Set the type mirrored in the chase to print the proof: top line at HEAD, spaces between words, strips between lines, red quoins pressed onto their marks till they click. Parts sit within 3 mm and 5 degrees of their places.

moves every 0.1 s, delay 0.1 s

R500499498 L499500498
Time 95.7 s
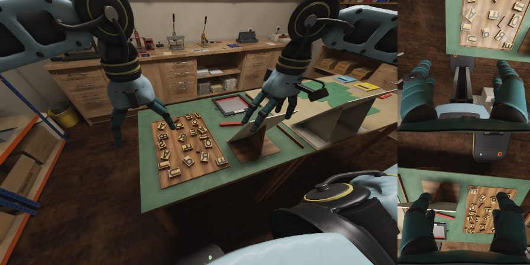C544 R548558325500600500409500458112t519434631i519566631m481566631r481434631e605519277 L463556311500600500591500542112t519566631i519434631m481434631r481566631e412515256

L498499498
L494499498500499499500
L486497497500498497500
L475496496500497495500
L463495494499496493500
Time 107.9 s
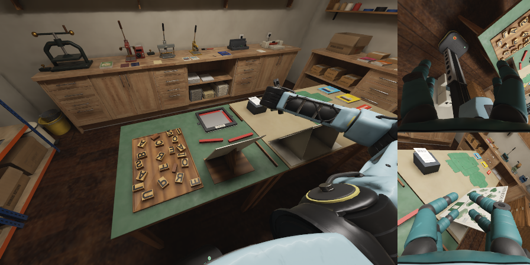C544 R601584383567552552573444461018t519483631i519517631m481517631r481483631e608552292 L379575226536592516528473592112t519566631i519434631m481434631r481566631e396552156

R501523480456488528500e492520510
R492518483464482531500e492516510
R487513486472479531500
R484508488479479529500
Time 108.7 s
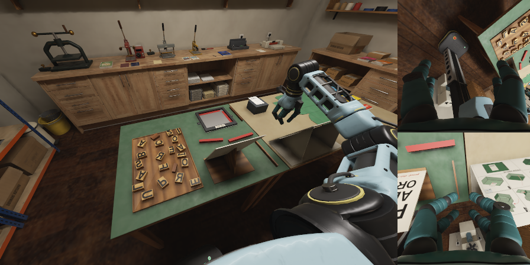C544 R597596372512599503596488525018t519483631i519517631m481517631r481483631e604561297 L379574226536592516528473592112t519566631i519434631m481434631r481566631e396552156

R496499497498494507500
R498499498
hold
hold
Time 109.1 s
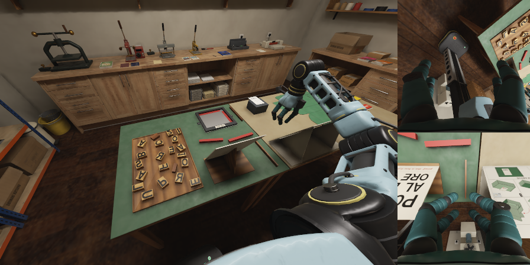C544 R595596371500600500594500534018t519483631i519517631m481517631r481483631e603561297 L379574226536592516528473592112t519566631i519434631m481434631r481566631e396552156

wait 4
R500499498
hold
hold
hold
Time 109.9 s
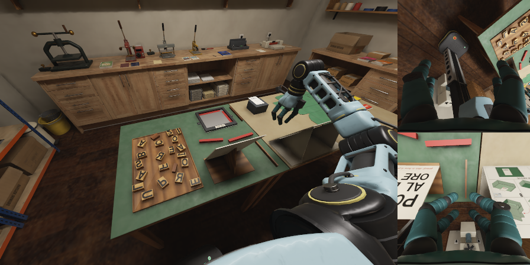C544 R595596371500600500594500534018t519483631i519517631m481517631r481483631e603561297 L379574226536592516528473592112t519566631i519434631m481434631r481566631e396552156

R498507497
R496518496500500501500
R495538496
R497556496
R503568499
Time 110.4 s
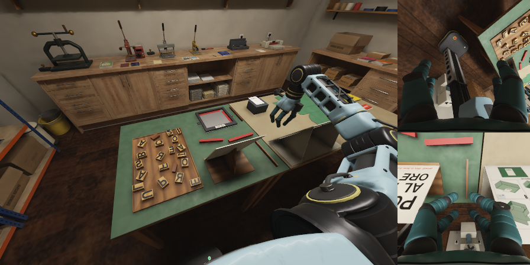C544 R594601370500600500594500534018t519483631i519517631m481517631r481483631e605561296 L379574226536592516528473592112t519566631i519434631m481434631r481566631e396552156

R509572501
R513571503
R513567504501501500500
R510553503
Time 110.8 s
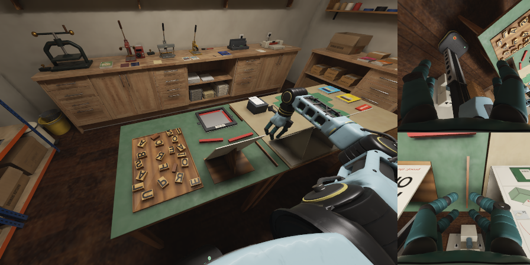C544 R595624370499600499594501534018t519483631i519517631m481517631r481483631e604567295 L379574226536592516528473592112t519566631i519434631m481434631r481566631e396552156

R506537502
R503519500
R501508499
R500502499
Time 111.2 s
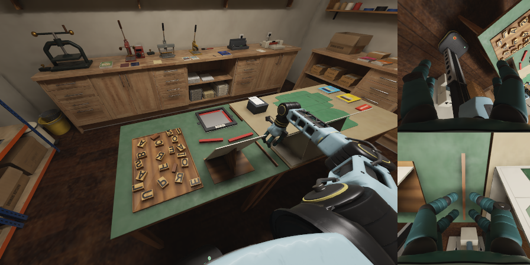C544 R598639371499600500594501533018t519483631i519517631m481517631r481483631e601574295 L379574226536592516528473592112t519566631i519434631m481434631r481566631e396552156

hold
hold
hold
R501519496
R501537493
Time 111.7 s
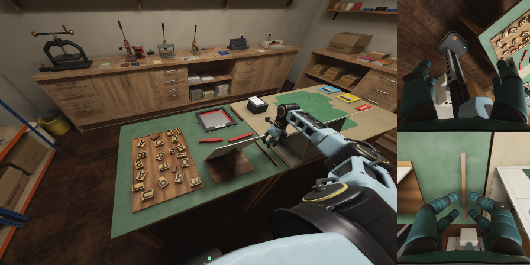C544 R598639371500600500594500533018t519483631i519517631m481517631r481483631e601574295 L379574226536592516528473592112t519566631i519434631m481434631r481566631e396552156

R501542493
R501534496
R501523498
R500517499t500505500i500495500m500495500r500505500
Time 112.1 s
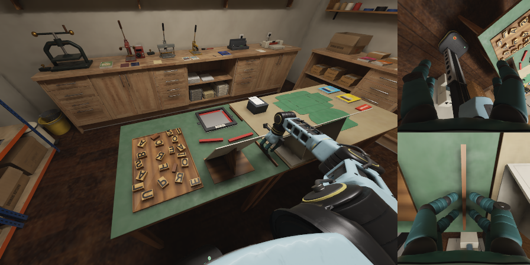C544 R598651370499600500594501533018t519483631i519517631m481517631r481483631e599579295 L379574226536592516528473592112t519566631i519434631m481434631r481566631e396552156

R499513499
R500509499t500505500i500495500m500495500r500505500
hold
Rt500504498i500494498m500494498r500506498
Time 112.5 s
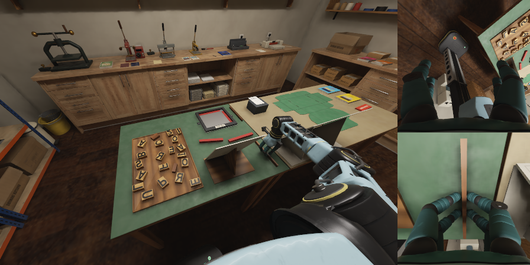C544 R598656370500600500594501533009t519488631i519513631m481513631r481487631e597582296 L379574226536592516528473592112t519566631i519434631m481434631r481566631e396552156

Rt500502500i500497500m500497500r500503500
Rt500504499i500495498m500495498r500505498
Rt500507498i500490496m500490496r500510496
Rt500509495i500486493m500486493r500514493
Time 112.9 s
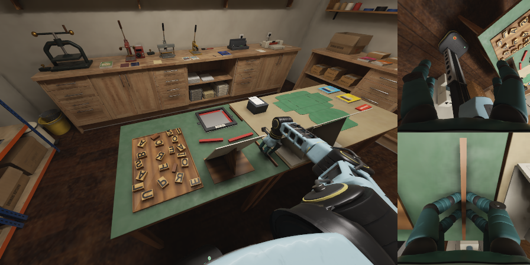C544 R598657370500600500594500533005t519489631i519511631m481511631r481489631e597582296 L379574226536592516528473592112t519566631i519434631m481434631r481566631e396552156

R500496499t500509496
R500491499t500508496r500513494
R500483499m500487494
R500476499
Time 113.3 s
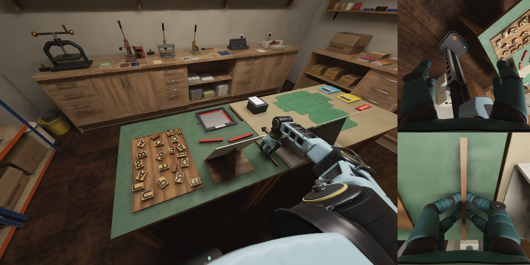C544 R598656370500600500594500533003t519491630i519510630m481510630r481491630e597581295 L379574226536592516528473592112t519566631i519434631m481434631r481566631e396552156

R502475494
R502481485
R503487477
R504490473e524463484
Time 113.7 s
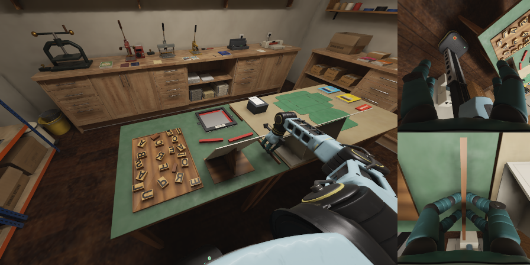C544 R598649368500600500594500533003t519491630i519510630m481510630r481491630e601577293 L379574226536592516528473592112t519566631i519434631m481434631r481566631e396552156

R503491471e521440493
R500492471e508410511
R498493471e495408518
R500493470e488424516
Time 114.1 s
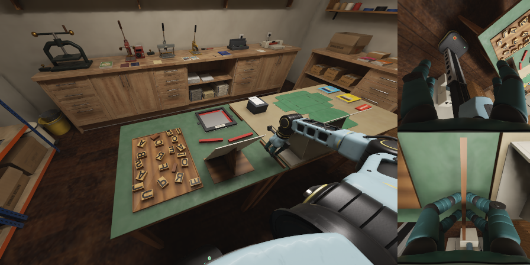C544 R599646360500600501594499534003t519491630i519510630m481510630r481491630e608559290 L379574226536592516528473592112t519566631i519434631m481434631r481566631e395552156

R502489460
R504484443
R504480426
R502478416
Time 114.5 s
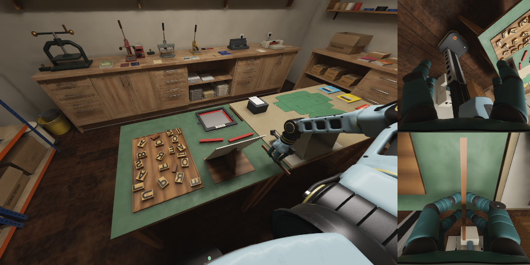C544 R599643348500600501594500534003t519491630i519510630m481510630r481491630e605534293 L379574226536592516528473592112t519566631i519434631m481434631r481566631e396552156

R497478416
R492480420
R490485434
R490490451498501501500
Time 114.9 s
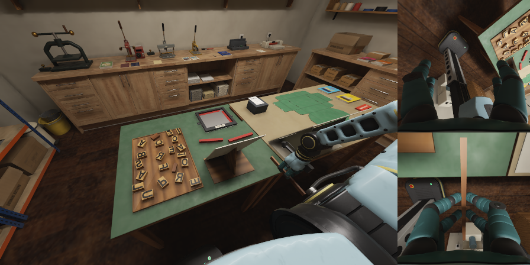C544 R598636322500600502594499534003t519491630i519510630m481510630r481491630e599514285 L379574226536592516528473592112t519566631i519434631m481434631r481566631e396552157

R493494470e490485494
hold
hold
hold
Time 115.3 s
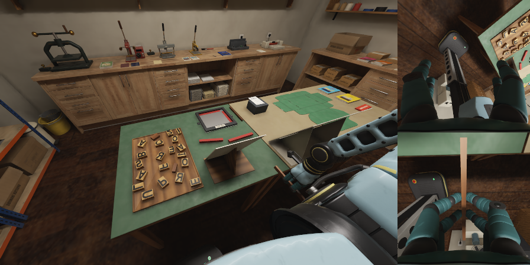C544 R595633309500600500594500533003t519491630i519510630m481510630r481491630e595507282 L379574226536592516528473592112t519566631i519434631m481434631r481566631e396552157

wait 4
R501500500
hold
hold
hold
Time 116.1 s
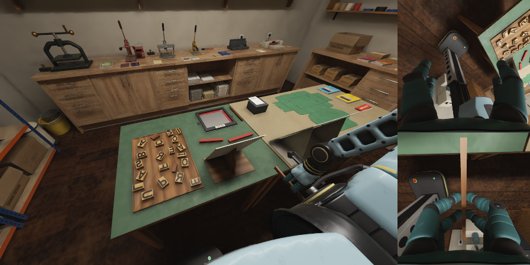C544 R595633308499600500594501533003t519491630i519510630m481510630r481491630e595507281 L379574226536592516528473592112t519566631i519434631m481434631r481566631e396552156

R500500500 B500501500
B499506497
B498515491
B496526484
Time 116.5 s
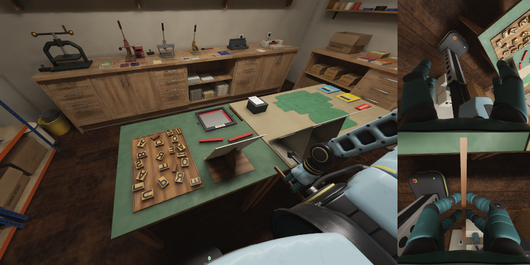C544 R595634308499600499594501533003t519491630i519510630m481510630r481491630e595507281 L379574226535592516528473592112t519566631i519434631m481434631r481566631e396552156

B495536479
B494544474
B493552469
B492558465
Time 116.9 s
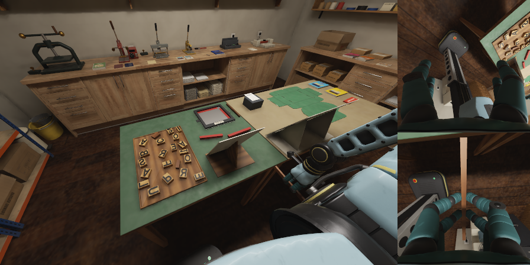C544 R595633308499600500594501533003t519491630i519510630m481510630r481491630e596507284 L378574226536592516528473592112t519566631i519434631m481434631r481566631e398552156

B492563463
B492565462
B492566462
B492564462
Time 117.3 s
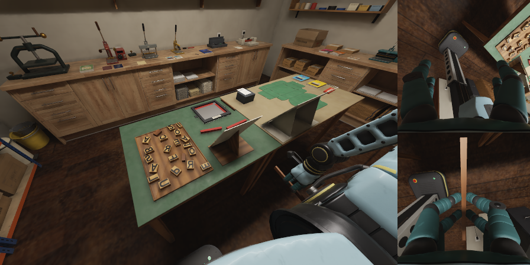C544 R595634308499600500594501533003t519491630i519510630m481510630r481491630e597507285 L379574226535592516528473592112t519566631i519434631m481434631r481566631e399552157

B492562463
B492557466
B493551470
B494543475
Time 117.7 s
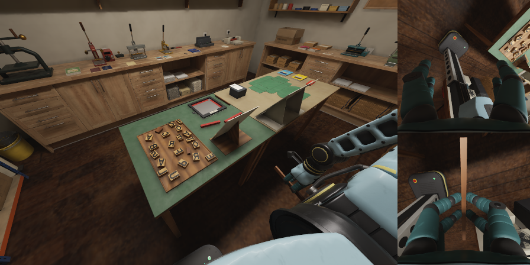C544 R595633309500600500594500533003t519491630i519510630m481510630r481491630e597507284 L379575226536592516528473592112t519566631i519434631m481434631r481566631e399552157

B495534480
B497524485
B498514491
B500506496
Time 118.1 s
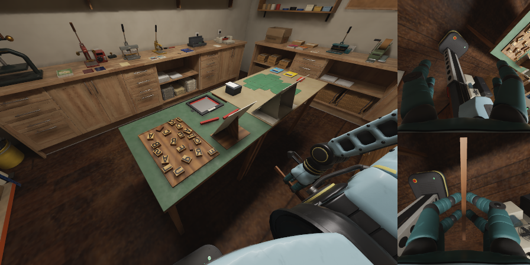C544 R596633309500600500594500533003t519491630i519510630m481510630r481491630e597507283 L380575227536592516528473592112t519566631i519434631m481434631r481566631e398552157

B501506494
B502511487
B502519479
B503526472
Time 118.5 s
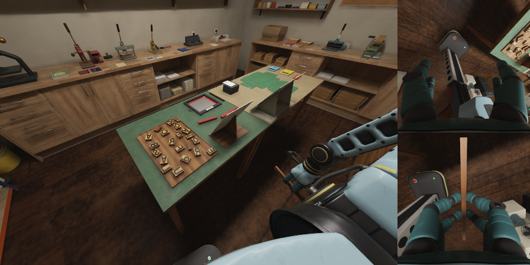C544 R595634308499600500594501533003t519491630i519510630m481510630r481491630e594507282 L379574226535592516528473592112t519566631i519434631m481434631r481566631e395552155

B505533465
B506539458
B507544451
B508549445
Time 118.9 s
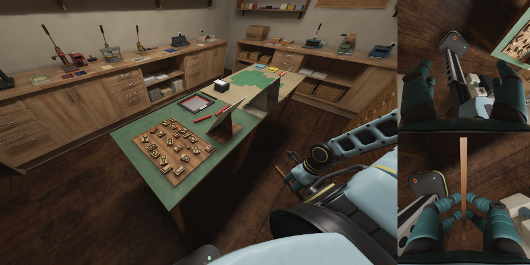C544 R595634308499600500594501533003t519491630i519510630m481510630r481491630e596507284 L379574226536592516528473592112t519566631i519434631m481434631r481566631e399552156

B509554440
B510558435
R498499499 B511562431
B512565428
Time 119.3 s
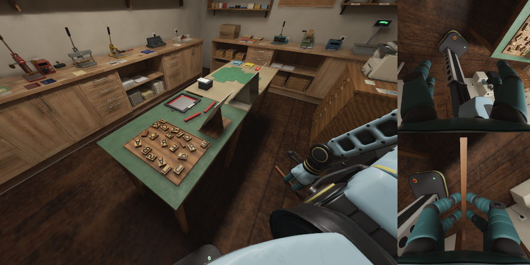C544 R595634309499600500594501533003t519491630i519510630m481510630r481491630e596507285 L379574226535592516528473592112t519566631i519434631m481434631r481566631e400552155

B513567426
Rt500507497 B513568424
B513569423
B513570423
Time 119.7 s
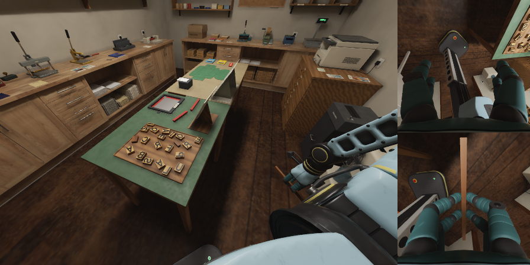C544 R595634308499600500594501533003t519491630i519510630m481510630r481491630e597507286 L379574226536592516528473592112t519566631i519434631m481434631r481566631e401552155

B513569424
B512567425
B512565427
B511563430
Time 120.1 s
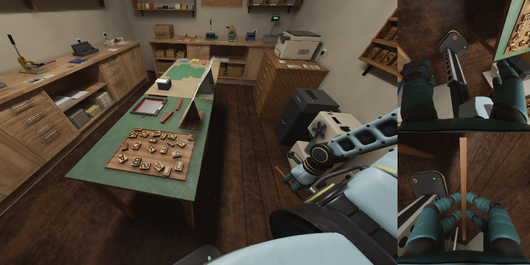C544 R595633309499600500594501533003t519491630i519510630m481510630r481491630e597507286 L379574226536592516528473592112t519566631i519434631m481434631r481566631e401552155

B511560434
B510556439
B509551444
B507546449
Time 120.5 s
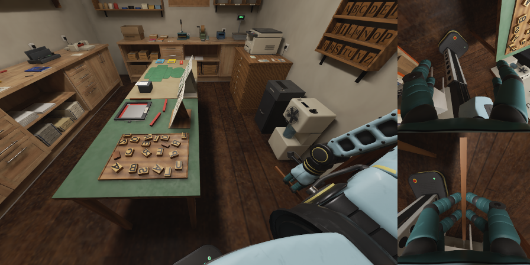C544 R595633309499600500594501533003t519491630i519510630m481510630r481491630e597507285 L379574226536592516528473592112t519566631i519434631m481434631r481566631e400552156

B506540455
B505534462
B504528469
B503522476
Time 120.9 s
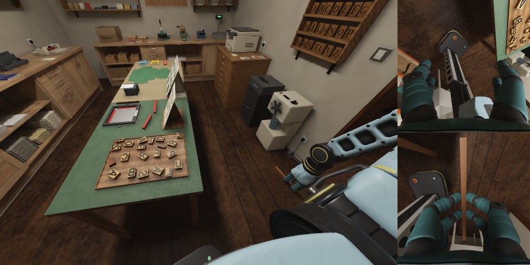C544 R596633309499600500594501533003t519491630i519510630m481510630r481491630e597507283 L379574226536592516528473592112t519566631i519434631m481434631r481566631e398552156

B502515484
B501508492
B501504497
B501506497
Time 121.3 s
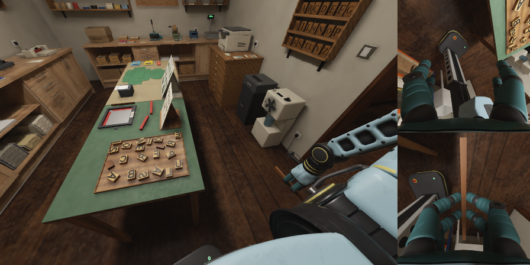C544 R596633308500600500594500533003t519491630i519510630m481510630r481491630e596507282 L379575226536592516528473592112t519566631i519434631m481434631r481566631e397552157

B502513496
B502520493
B503527491
B504534489
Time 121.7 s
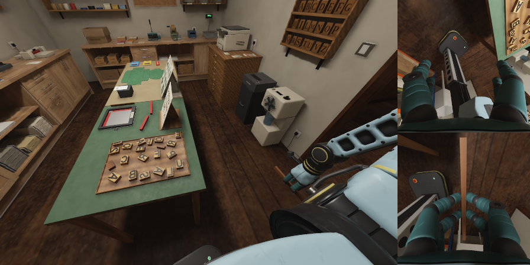C544 R595634308499600500594501533003t519491630i519510630m481510630r481491630e595507282 L379574226535592516528473592112t519566631i519434631m481434631r481566631e396552156

B505541487
B506546485
B507551483
B507555482
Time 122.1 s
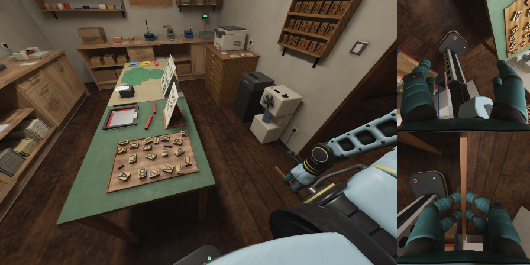C544 R595634308499600500594501533003t519491630i519510630m481510630r481491630e597507283 L379574226535592516528473592112t519566631i519434631m481434631r481566631e398552157

B508559480
B508563479
B509566478
B509568478
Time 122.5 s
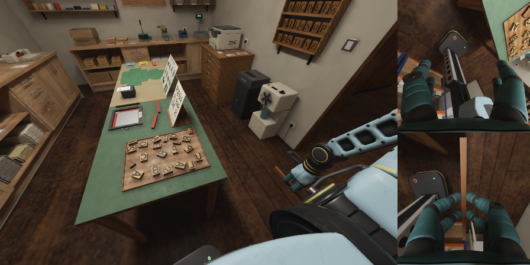C544 R595634308499600500594501533003t519491630i519510630m481510630r481491630e597507283 L379574226535592516528473592112t519566631i519434631m481434631r481566631e399552157

B510570477
B510571477
B510570477
B509569477
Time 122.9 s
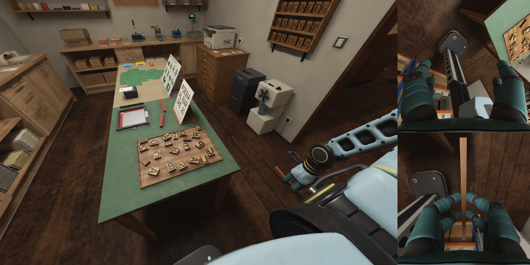C544 R595634308499600500594501533003t519491630i519510630m481510630r481491630e598507284 L379574226536592516528473592112t519566631i519434631m481434631r481566631e400552157

B509568477
B509567478
B509564479
B508560480
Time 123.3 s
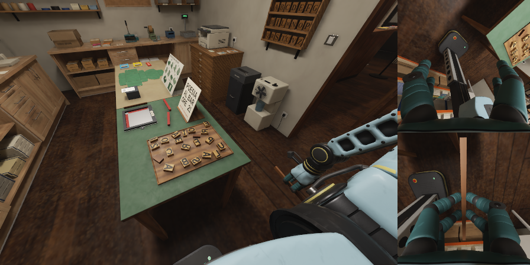C544 R595634308499600500594501533003t519491630i519510630m481510630r481491630e598507284 L379574226536592516528473592112t519566631i519434631m481434631r481566631e399552157

B507556481
B507551483
B506546485
B505541487
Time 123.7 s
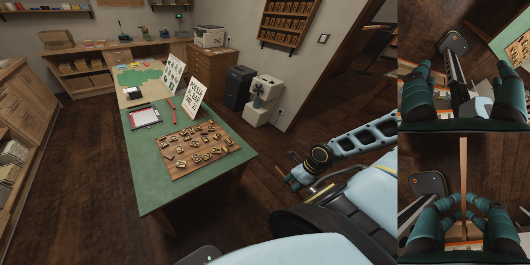C544 R595633309500600500594500533003t519491630i519510630m481510630r481491630e598507283 L379575226536592516528473592112t519566631i519434631m481434631r481566631e399552157

B504535489
B504528491
B503521493
B501515495
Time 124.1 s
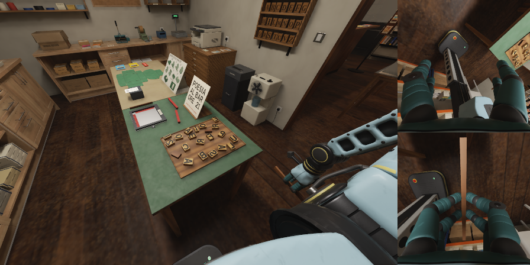C544 R596633309500600500594500533003t519491630i519510630m481510630r481491630e597507282 L379575226536592516528473592112t519566631i519434631m481434631r481566631e398552157

B500508497
B500505496
B500509489
B501519477
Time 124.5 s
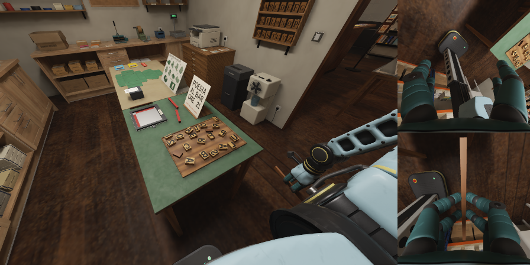C544 R595634308499600500594501533003t519491630i519510630m481510630r481491630e595507282 L379574226536592516528473592112t519566631i519434631m481434631r481566631e396552156

B501529465
B501539454
B502547445
B503554437
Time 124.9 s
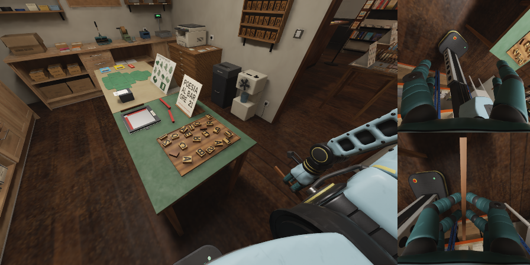C544 R594634308499600500594501533003t519491630i519510630m481510630r481491630e595507284 L378574226535592516528473592112t519566631i519434631m481434631r481566631e398552155

B503558430
B504562425
B504565422
B504566421
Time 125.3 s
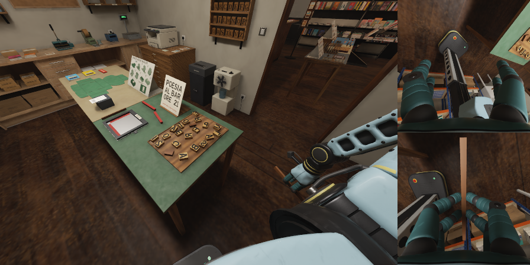C544 R595634308499600500594501533003t519491630i519510630m481510630r481491630e596507286 L379574226535592516528473592112t519566631i519434631m481434631r481566631e400552155

B504565422
B504563425
B504559430
B503554436
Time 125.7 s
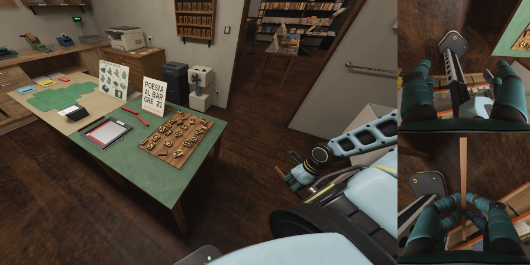C544 R595633309499600500594501533003t519491630i519510630m481510630r481491630e597507286 L379574226536592516528473592112t519566631i519434631m481434631r481566631e400552156

B502547444
B501539454
B501529465
B501520476
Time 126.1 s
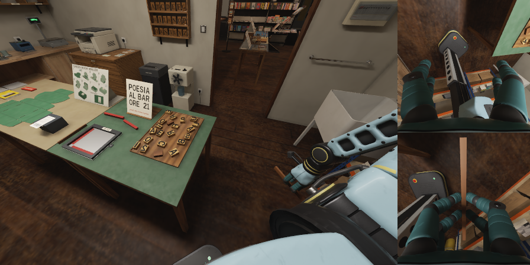C544 R596633309500600500594500533003t519491630i519510630m481510630r481491630e597507284 L379575226536592516528473592112t519566631i519434631m481434631r481566631e399552156

B500510487
B501506495
B504511495
B508522489
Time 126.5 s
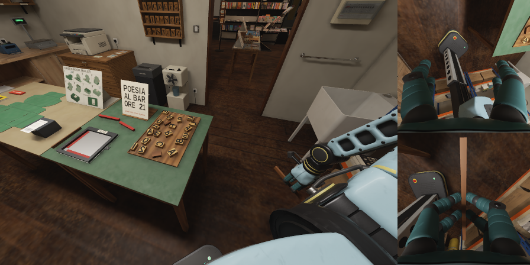C544 R595634308499600500594501533003t519491630i519510630m481510630r481491630e596507282 L379574226535592516528473592112t519566631i519434631m481434631r481566631e396552156

B512533482
B516543478
B520552474
B522558471
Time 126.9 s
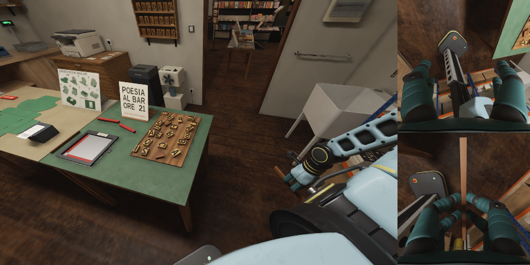C544 R594634308499600500594501533003t519491630i519510630m481510630r481491630e596507283 L378574226535592516528473592112t519566631i519434631m481434631r481566631e398552156

B523561468
B524563467
B525564467
B524562468
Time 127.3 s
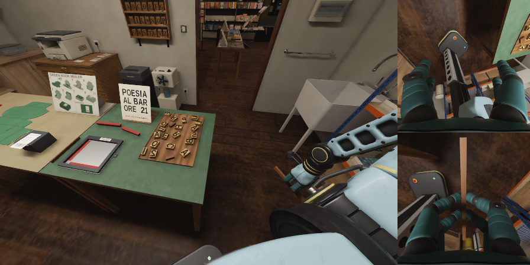C544 R595634308499600500594501533003t519491630i519510630m481510630r481491630e598507283 L379574226535592516528473592112t519566631i519434631m481434631r481566631e400552156

B523559469
B520553472
B517546476
B514537481
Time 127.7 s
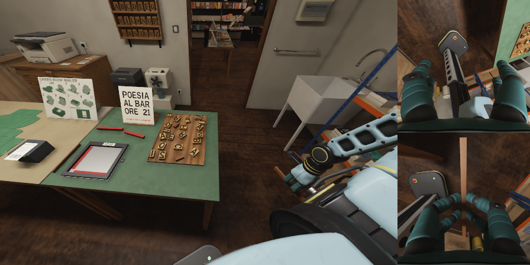C544 R596633308500600500594500533003t519491630i519510630m481510630r481491630e598507283 L379575226536592516528473592112t519566631i519434631m481434631r481566631e400552156

B510527486
B506515492
B503506497
B505504500
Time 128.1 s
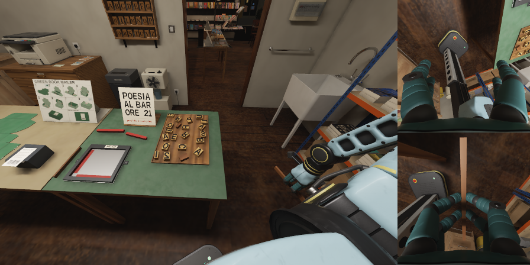C544 R596633308500600500594500533003t519491630i519510630m481510630r481491630e597507282 L380575226536592516528473592112t519566631i519434631m481434631r481566631e398552156

B511508500
B519514499
B527519498
B533524497
